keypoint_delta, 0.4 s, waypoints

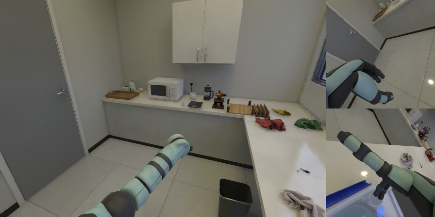R 543 609 58, 4 98 -20, -5 20 98, 19, tips 103 3 28, 17 34 98, 5 36 96. L -5 525 581, 0 100 2, 65 2 -76, 34, tips 13 -16 105, 18 -63 106, 3 -62 105. Base. Camera 1482, -1 37 93, 100 2 0

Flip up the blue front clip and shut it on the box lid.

R460502522525497495499502497t500500500i500500500m500500500 L500500500503500496497500503t500500500i501500500m500500500 B500500500
